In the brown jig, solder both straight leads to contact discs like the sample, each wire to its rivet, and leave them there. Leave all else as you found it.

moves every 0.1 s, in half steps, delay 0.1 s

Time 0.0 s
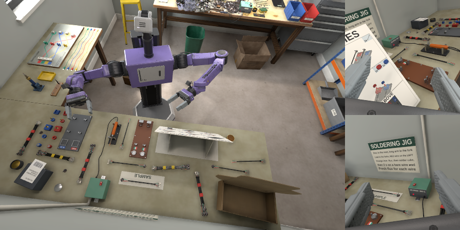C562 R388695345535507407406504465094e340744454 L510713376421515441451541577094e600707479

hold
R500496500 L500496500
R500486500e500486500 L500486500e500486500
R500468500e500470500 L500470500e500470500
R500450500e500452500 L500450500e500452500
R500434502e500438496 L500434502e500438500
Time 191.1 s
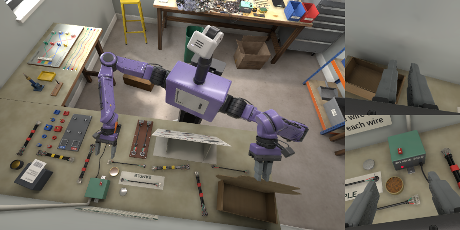C562 R418733298485562423402499519077e416675417 L591660264499560420400500501020e657676322

R535610449489488500500
R527598470492490500500
R515574486
R507546496
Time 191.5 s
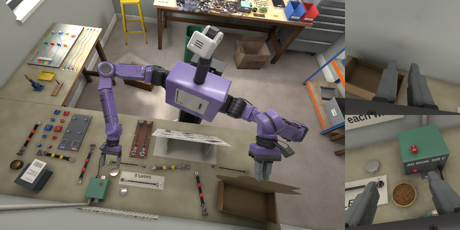C562 R423748289489558419401500513077e415682408 L590660264499560420400500501020e657676322

hold
hold
hold
hold
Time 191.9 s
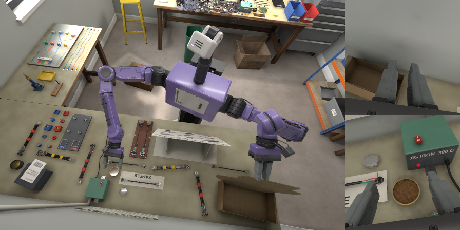C562 R424752289490557419401500512077e415684407 L591660264499560420400500501020e657676322

R499512493
R498524486500500500489
R498536480
R497544481
R498544486
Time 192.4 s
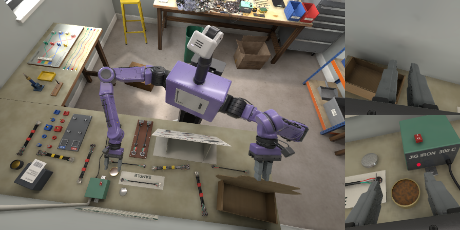C562 R424756287490557419401500512066e415686404 L591660264499560420400500501020e657676322

R498542491
R499534496
R500528497
hold
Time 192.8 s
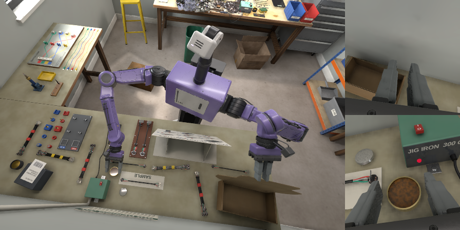C562 R423762285490558419401500512066e415690402 L591660264499560420400500501020e657676322

R500510500
hold
hold
hold
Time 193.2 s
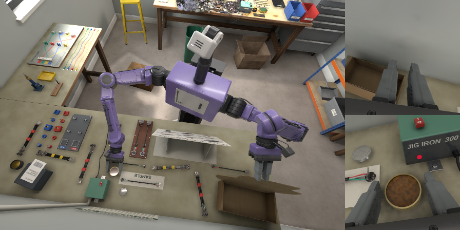C562 R423764285490557419401500512066e415691402 L591660264499560420400500501020e657676322

R500500500500500500460
R500500500500500500460
R500500500500500500460
R500500500500500500490
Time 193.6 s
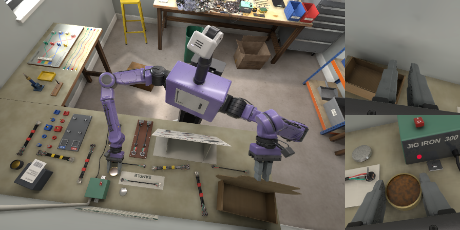C562 R423764285490557419401500512052e415691402 L591660264499560420400500501020e657676322

R500498500500500500490
R500486500500500500490
R501468501
R503446503
R507430510
R513412526
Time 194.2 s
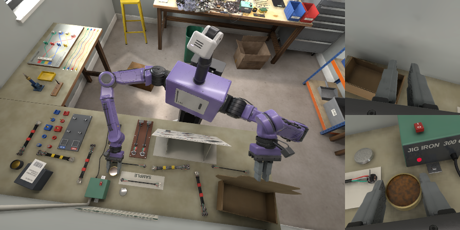C562 R423759285490557419401500512052e415687403 L590660264499560420400500501020e657676322

R522400542
R529388561
R535378571
R539370575
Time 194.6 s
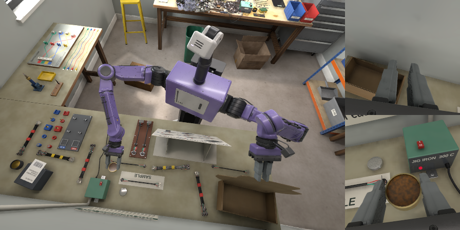C562 R426744291490557419401500512052e415679414 L590660264499561420400500501020e657676322

R539366572
R538362565
R533358557
R525352542
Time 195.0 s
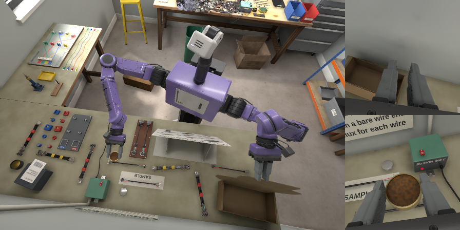C562 R431724302490557419401500513052e417678428 L591660264499560420400500501020e657676322

R516346529
R507344513
R499342499
R492344483e509440478
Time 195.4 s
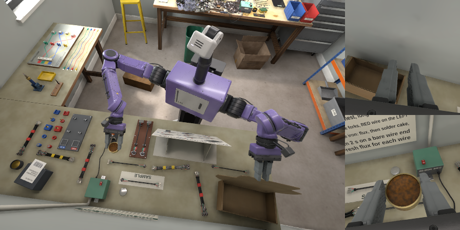C562 R434702306490557419401500512052e418675432 L591660265499560420400500501020e657676322

R487350474
R486366470
R487390471
R492426480
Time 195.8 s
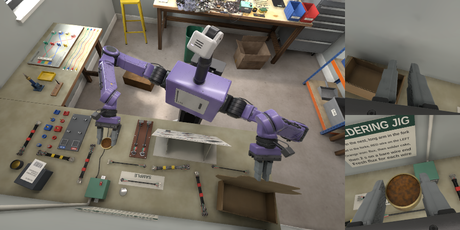C562 R432680303490558419401500512052e420665427 L591660264499560420400500501020e657676322

R495458488
hold
hold
hold
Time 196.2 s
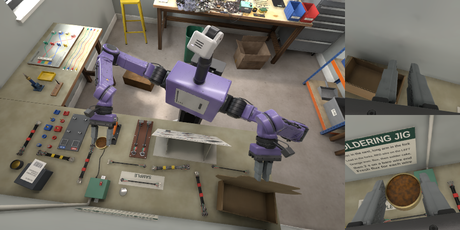C562 R431673301490557419401500512052e421662425 L591660264499560420400500501020e657676322

hold
hold
B498500505
B494500513
B489500524
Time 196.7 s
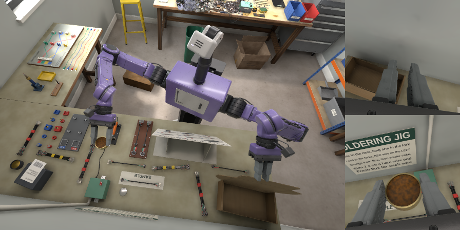C562 R431673300491557419401500511052e421662425 L591660265499561420400500501020e659676324

R504498502 B484500534
R507496502 L507498505 B480499543
B476499553
B472498561
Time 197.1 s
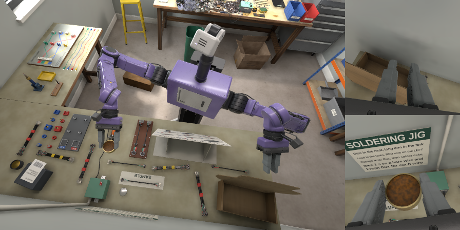C562 R445673295499557418400500502052e422662417 L607660276507561421400500491020e670676343

L502500503 B469498567
R501498502 B466498573
B464497577
R501498502500498500500 B461497584
